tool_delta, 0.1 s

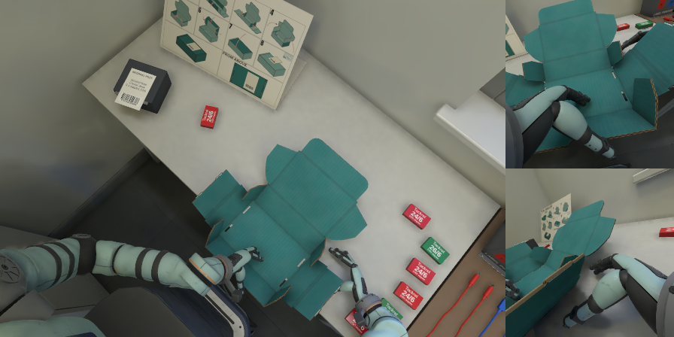R 198 1032 40, -83 47 29, 36 6 93, 81, tips 13 -10 103, 18 89 104, 3 90 105. L 1 1027 27, 31 85 -42, -46 -25 -85, 81, tips 12 10 103, 18 -87 105, 3 -89 105. Base. Camera 1058, 1 96 29, 100 -1 0

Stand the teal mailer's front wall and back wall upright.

R510515522508498491500t500500501i500500500m500500500 L499500501500500500500t500500500i500499499m499499500
